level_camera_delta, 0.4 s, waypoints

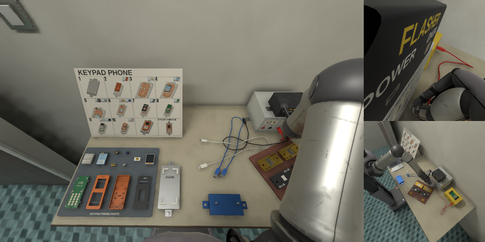R 473 536 361, 5 87 48, 100 -1 -8, 0, tips 12 34 104, 14 44 105, 5 37 62, -8 34 55. Base. Camera 587, 0 79 61, 100 0 0

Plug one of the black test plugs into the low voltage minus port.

R506494458510501500511t501488501i499513500m500500500r500500500
